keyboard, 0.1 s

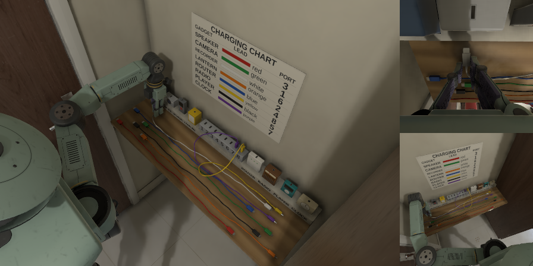R -183 925 855, -6 100 -6, 71 0 -71, 15. Base. Camera 960, 1 79 62, 100 -1 0

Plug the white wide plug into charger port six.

> d3 f1 w3 x4
